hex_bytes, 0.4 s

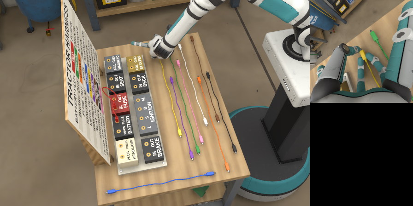R -45 1148 1076, -13 70 70, 13 71 -69, 22, tips 0 -18 147, 111 -36 131, 13 14 146, -13 14 147, -112 -36 130. Base. Camera 1171, -4 84 55, 100 5 0

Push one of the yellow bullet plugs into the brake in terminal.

80077B77A800800800E298007F380B80B8017F67F57E57FC80A7ED7FC7FF80580C800800800
